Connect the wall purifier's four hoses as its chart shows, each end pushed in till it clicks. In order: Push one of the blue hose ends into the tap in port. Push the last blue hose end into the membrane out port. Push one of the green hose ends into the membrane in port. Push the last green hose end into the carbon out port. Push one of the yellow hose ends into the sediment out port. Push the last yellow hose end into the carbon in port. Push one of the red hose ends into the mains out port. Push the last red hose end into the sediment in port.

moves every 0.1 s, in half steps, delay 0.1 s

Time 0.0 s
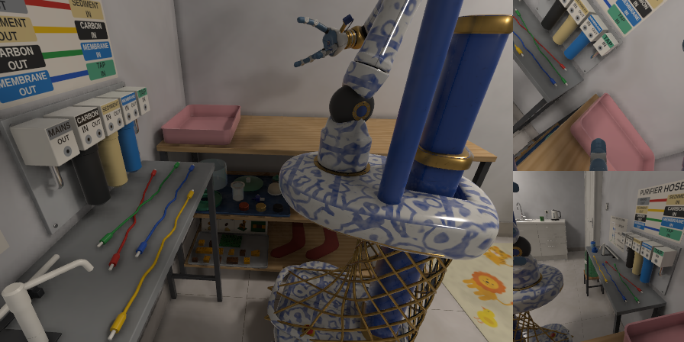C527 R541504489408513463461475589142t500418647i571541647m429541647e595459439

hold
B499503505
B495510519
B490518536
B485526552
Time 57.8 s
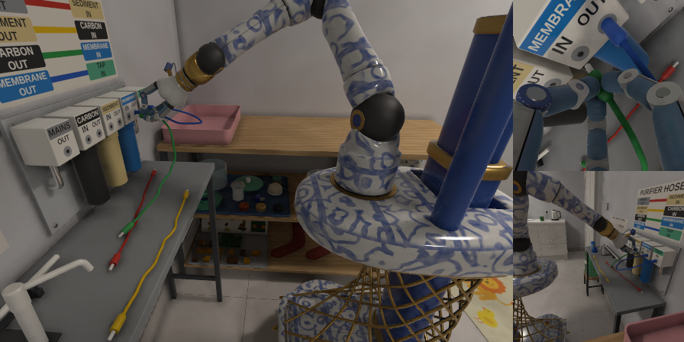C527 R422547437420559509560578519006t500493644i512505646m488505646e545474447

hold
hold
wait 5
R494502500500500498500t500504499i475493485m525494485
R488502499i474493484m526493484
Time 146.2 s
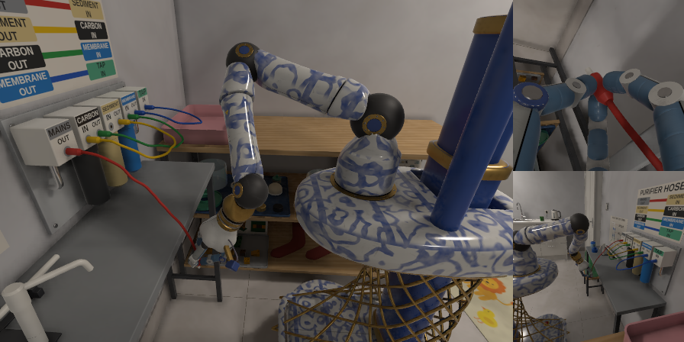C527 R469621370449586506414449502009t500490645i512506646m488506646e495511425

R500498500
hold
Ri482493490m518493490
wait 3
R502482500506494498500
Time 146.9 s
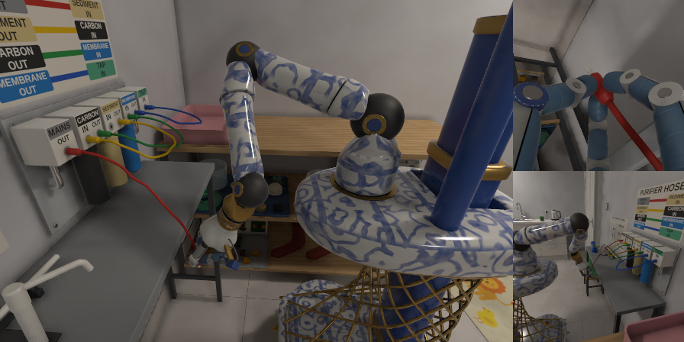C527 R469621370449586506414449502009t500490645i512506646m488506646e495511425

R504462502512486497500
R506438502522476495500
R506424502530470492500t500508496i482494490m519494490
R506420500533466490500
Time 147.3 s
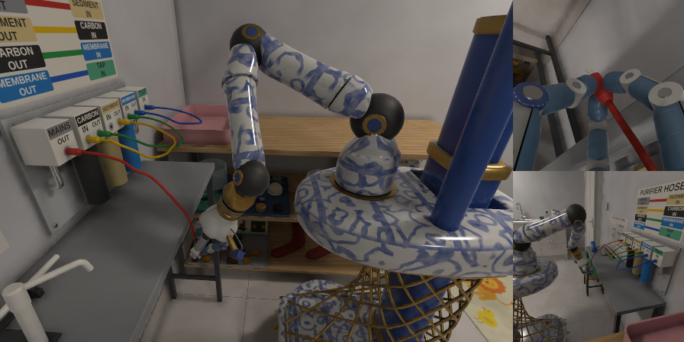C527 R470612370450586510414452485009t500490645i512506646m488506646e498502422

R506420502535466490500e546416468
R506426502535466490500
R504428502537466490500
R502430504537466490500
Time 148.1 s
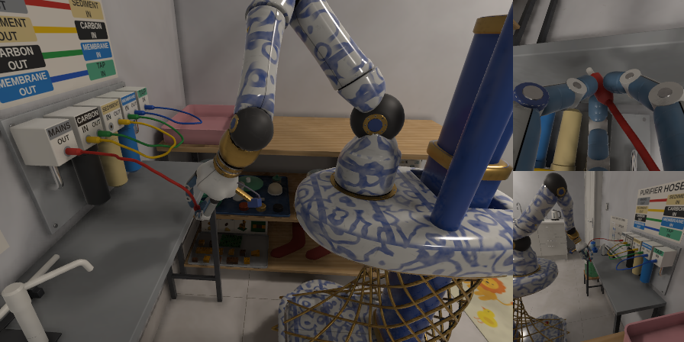C527 R471582372452584527433485427009t500490645i512507646m488506646e518473411

R494440508534466492500e537472490
R493442510534466492500
R491442512535464490500t500507497i481494490m520494489
R489444513535466490500
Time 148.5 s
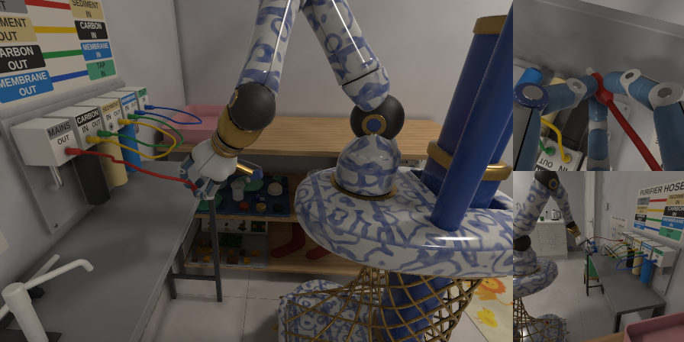C527 R470569374449579534454508412009t500490645i512507646m488507646e526466409

R487446515534466492500
R485448515534466492500e530484500
R483450517535466490500
R479452519535466490500
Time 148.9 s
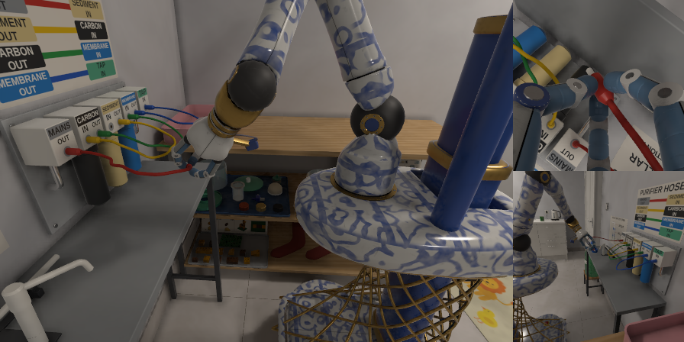C527 R467558377445574539479533408009t500491645i512507646m488507646e534462408

R477452521534464492500
R473454523534464492500
R471454525534464492500
R467458524535464490500t500506497i480495489m519494489e524492505
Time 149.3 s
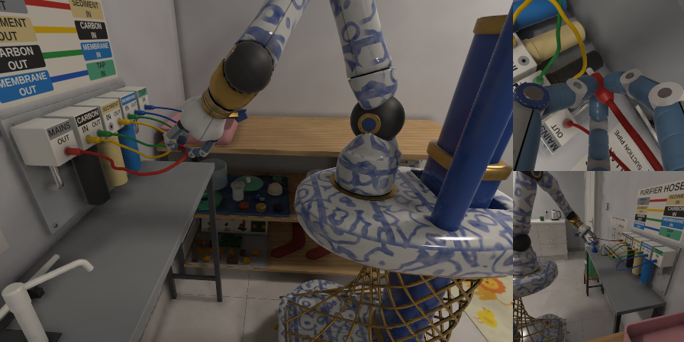C527 R461548382439568541505555417009t500491645i512507646m488507646e541459408

R467460526535466490500e520494509
R462464530534466492500e518496509
R460466532534464492500t500505497e520496507
R458468532534464492500e515496511
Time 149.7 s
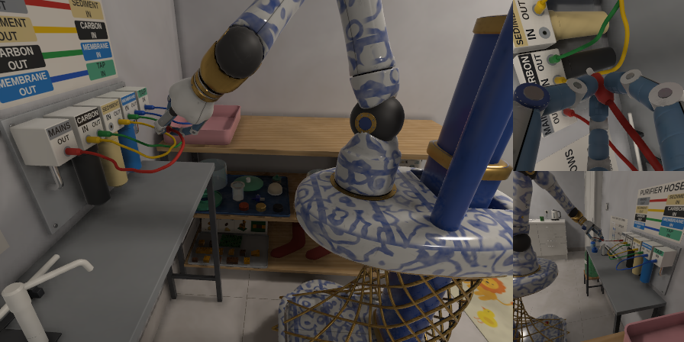C527 R454540388433562540529572437009t500491645i512507646m488507646e545457409

R456470534534464492500
R454474538534464492500t500505498
R450476539532466492500
R446480543533466490500m520495489
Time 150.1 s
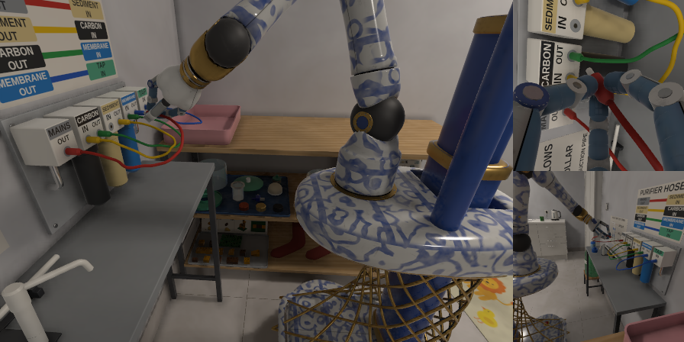C527 R444534395426557536547582466009t500490645i512507646m488507646e548457412

R443490549533464490500e486514539
R443506551532464492500e476522547
R443526557532464492500e467528552
R449554551532466492500e457536556
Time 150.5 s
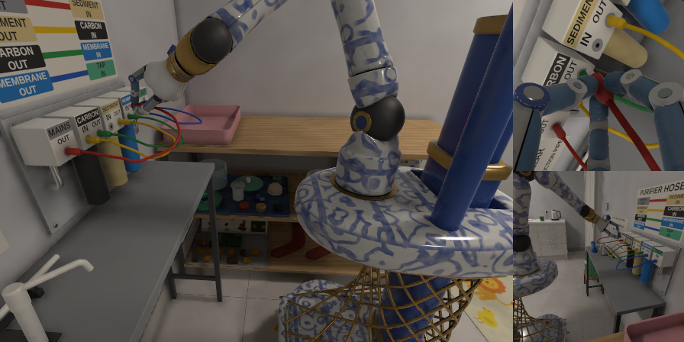C527 R431533405422554530557582500009t500490645i512507646m488507646e545460420

R458574546530468494500t500504498e451546560
R466568532522476495500
R475548517512484497500
R484526505506492498500
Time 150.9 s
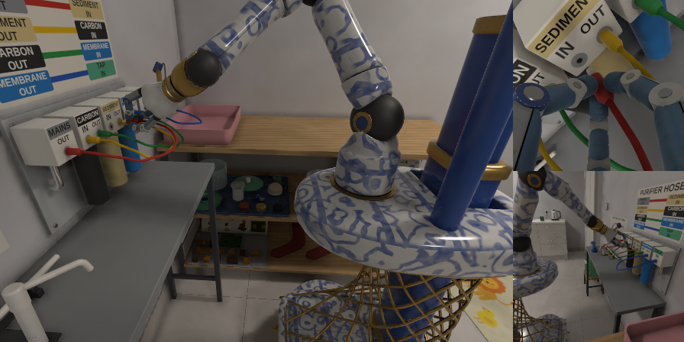C527 R423546413419553524558577526009t500490645i512507646m488507646e535468430

R488512501504496500500
hold
hold
hold
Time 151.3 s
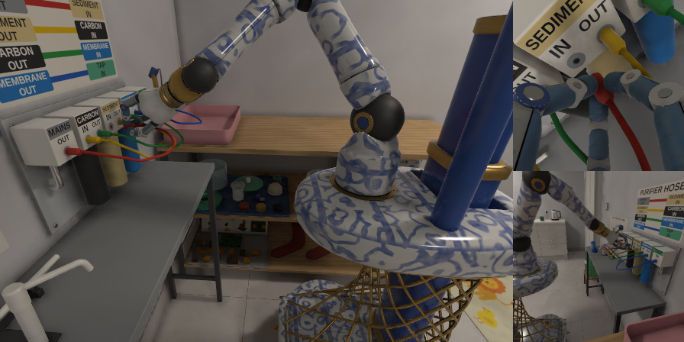C527 R421548414418553523557576530009t500490645i512507646m488507646e532471432

Ri479495489
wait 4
Rt500503499
hold
R498498498t500506497i475492484m525493485
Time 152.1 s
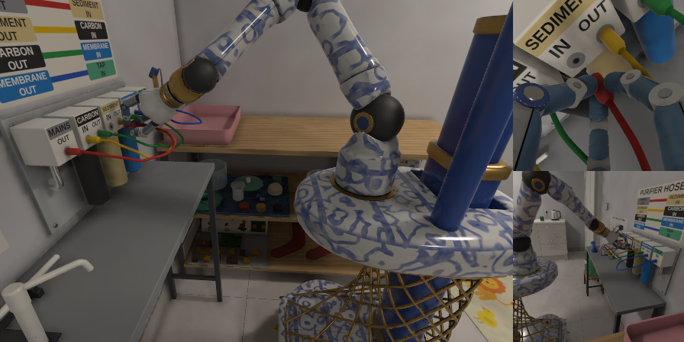C527 R421548414418553523557576530009t500490645i512507646m488507646e532471432

R492498496500500502500t500507496i474492483m526492484
R488500493i475493484m525493485
R486500493500500504500i476493486m524494486
R486498495t500506497
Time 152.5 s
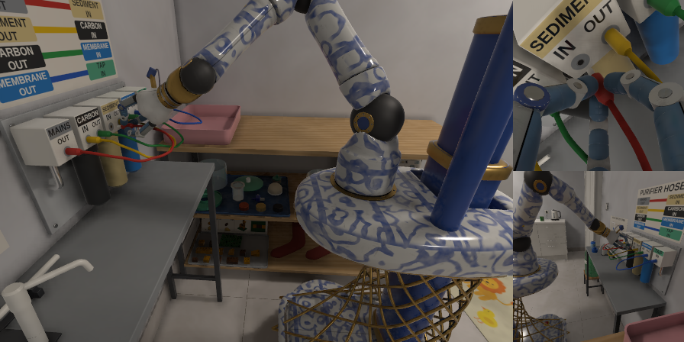C527 R419548413418552523557577530008t500491645i512507646m488507646e531472432

R488500499
R488500499
R488500499t500505497
R488498499m524494485
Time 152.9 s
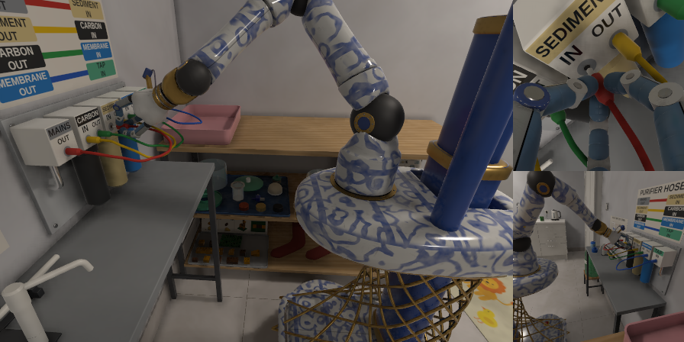C527 R416548412417551523556577530008t500491645i512507646m488507646e529473433

R490498501i475494485
R492500502
Rt500505498
hold
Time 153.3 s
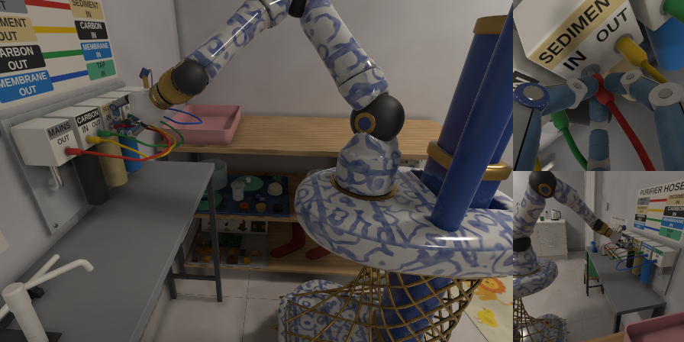C527 R414548412417551523556577530008t500491644i512508646m488507646e527474432

hold
R496500500t500510495i468488476m532488477
R496502500t500511494i467487474m534487475
R494502500t500518488i472483479m528483479
R492502500
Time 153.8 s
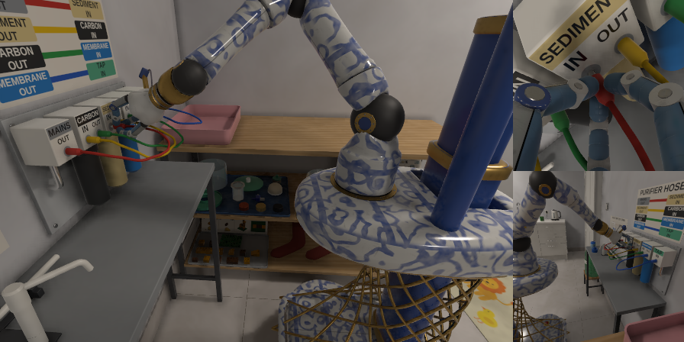C527 R414548412417551523556577530008t500492645i512508646m488507646e527474433

R490502501
R490502501
R490502499
R492502500
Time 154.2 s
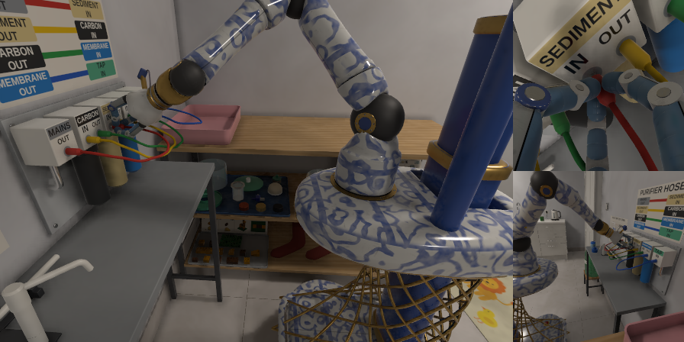C527 R413548412417551523556577530005t500493643i512506646m488505646e526475433

R490502501
R488502501
R486502501
R484502501
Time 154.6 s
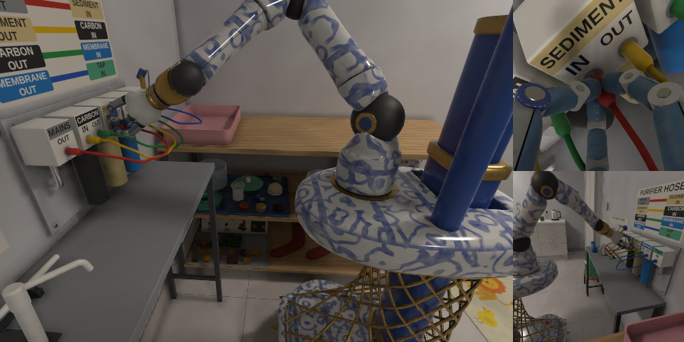C527 R412549412417551523556577530005t500494643i512506646m488505646e526475432

hold
hold
R496506502t500511494
R500506502
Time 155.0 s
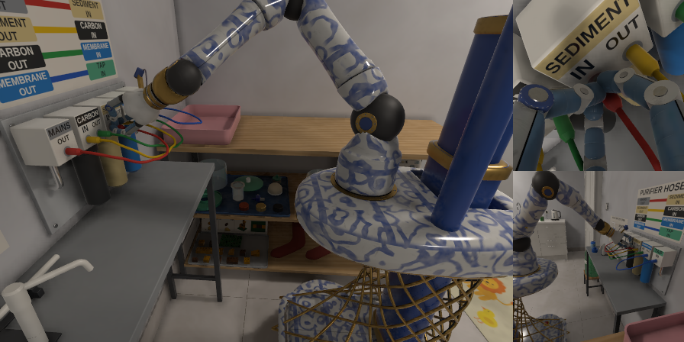C527 R411548412417551523556578530000t500499640i511501645m489501644e525476432

R504506502e500504508
R508504500
hold
Rt500512492m528490480
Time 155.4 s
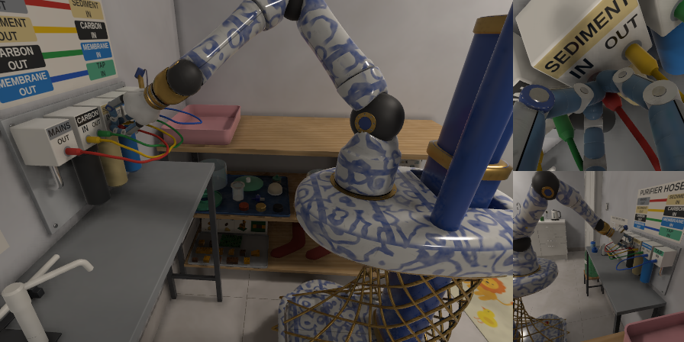C527 R412548412417551523555578530000t500498641i511500645m489500645e525476433

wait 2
R506504502t500510494i476490483m524490483
R508504502t500500499i487496492m513496492
Rt500489504i499506500m499504500
R508502500t500488505i502508502m498508502
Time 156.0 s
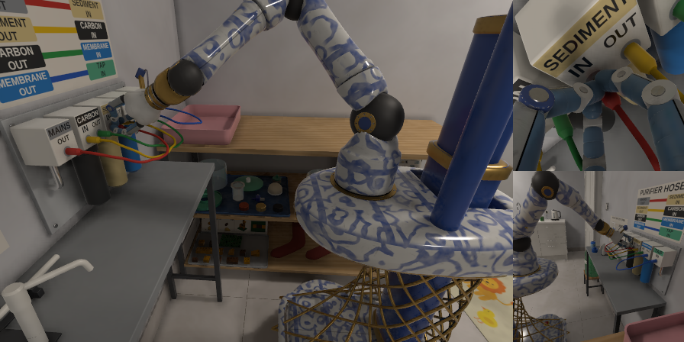C527 R412548412417550523555578530001t500497642i511499645m489499645e526475433

R510496501496502498500t500485505i507511502m493511502
R512492499492502498500t500488503i509509502m491509502
R516486499486502495500i508509501m492510501
R522480499482504495500i503504500m495505500
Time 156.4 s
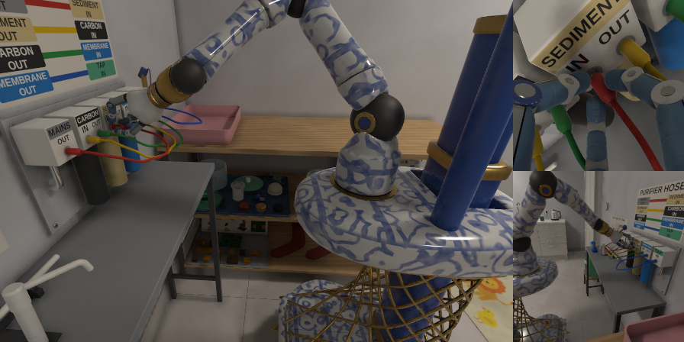C527 R414548412417552522556578527020t500482647i516508646m484507647e528474433

R526478499478504495500m499502500
R526482499478504493500i499499500m501499500
R524484501482502493500e532484500
R520488501486502495500
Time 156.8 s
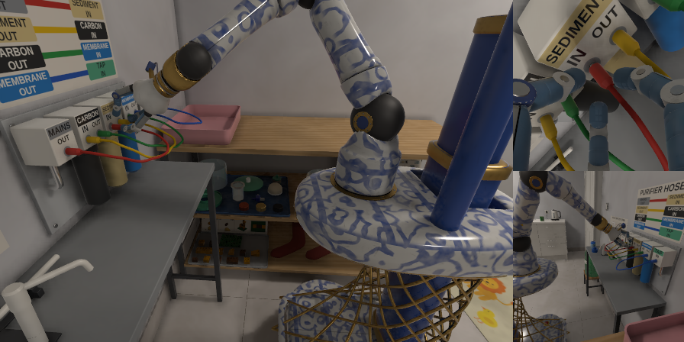C527 R419544412420558517560579514029t500478647i520512647m480512647e535469432

R514492501490500497500
R508496498494500498500
hold
R500500500498500500500
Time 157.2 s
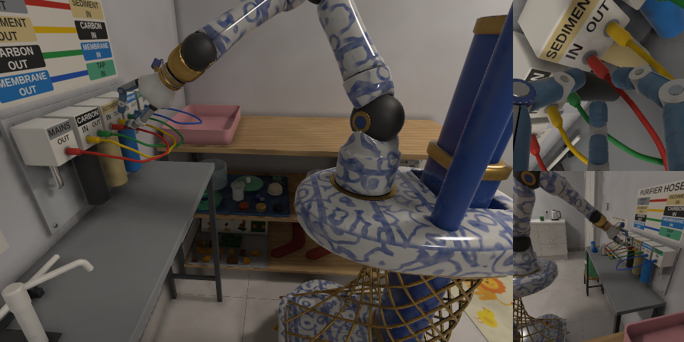C527 R422542412422561513562578508028t500478647i519511647m481511647e539467432

hold
hold
R496502502t500501500i499500500m501500500
R492506502t500505498i495497498m506497498
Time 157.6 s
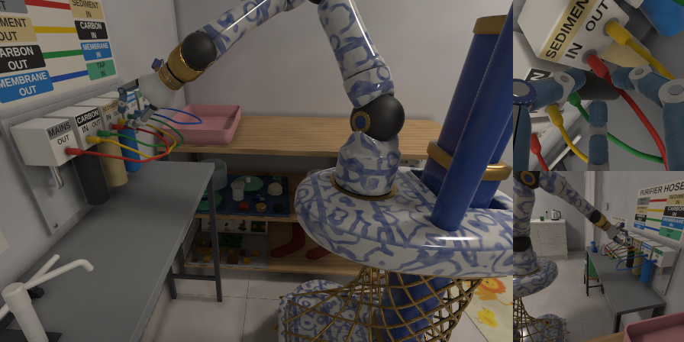C527 R422542412422561512562578508028t500478647i519511647m481511647e539467432

R486510503t500502500i498499500m502499500
R482514503
R480516503502500500500
R480518503t500499500
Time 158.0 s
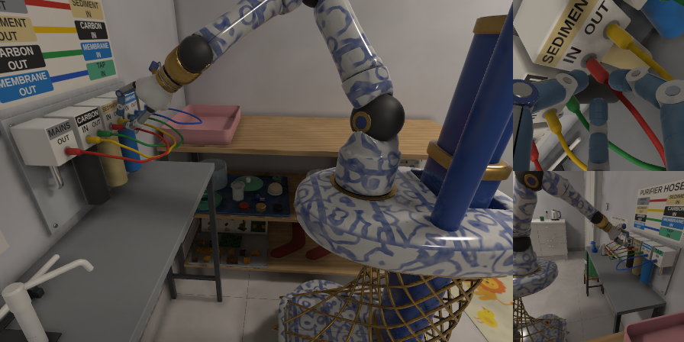C527 R420544412422561512562578508022t500481647i517510646m483510646e536469433

R486516503
R490512503
R494508502
R494506500
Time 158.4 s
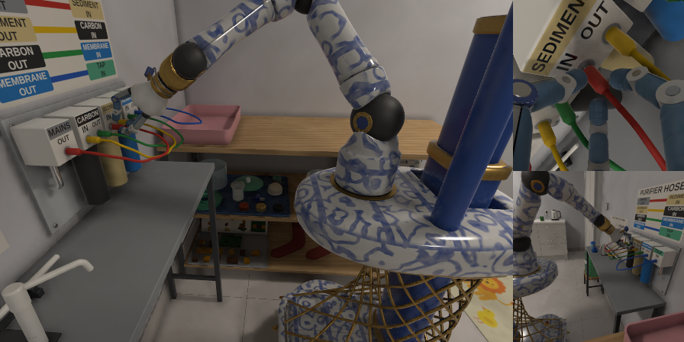C527 R416547413422561513562578508023t500480647i517510647m483510647e532472435

hold
R500500500
hold
Rt500505500i495497500m505497500
hold
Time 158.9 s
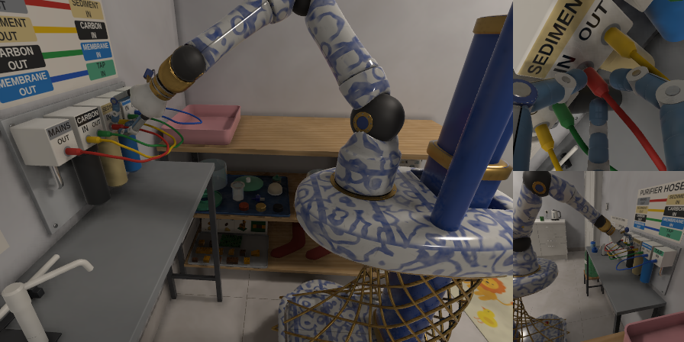C527 R416548413422561513562578508023t500480647i517510647m483510647e531473435

Rt500505500i495497500
Rt500505500i495497500m505497500
Rt500505500i495497500m501499500
Rt500505500i499500499
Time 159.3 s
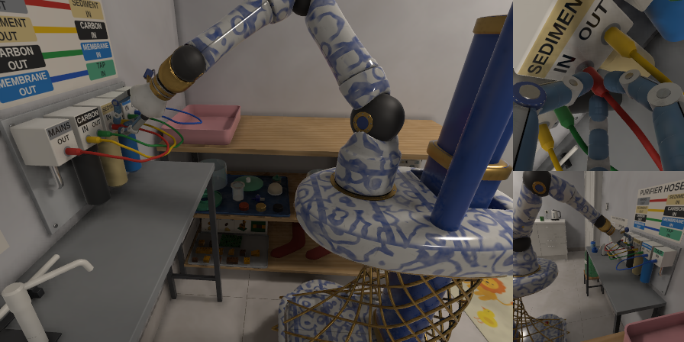C527 R416548413422561513562578508012t500487647i512507648m487507648e531473435

Rt500501500i497499499m503498499
Rt500506496i489494493m512493493
Rt500513492i480489488m521488487
Rt500512493i481489488m519489488
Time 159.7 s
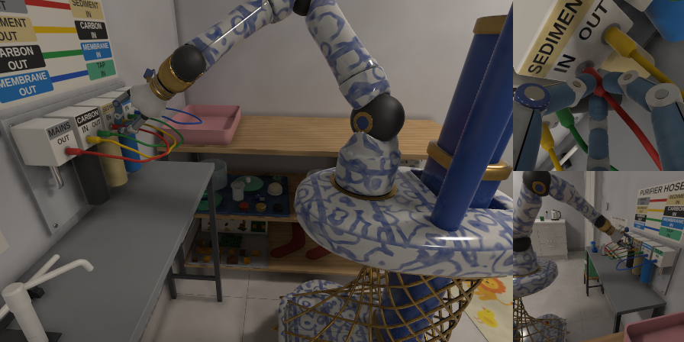C527 R416548413422561513562578508009t500489647i511506647m488507647e531473435

Rt500509495i484491490m516491490
Rt500504498i489495495m511495495
Rt500502499i492496496m508496496
hold
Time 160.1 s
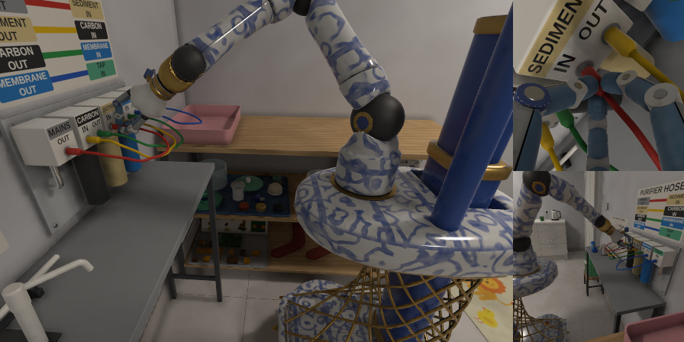C527 R416548413422561513562578508006t500491645i511505647m489506647e531473435

Rt500503499
R498500500
R496498498
R492498498
R490500499
R488500501
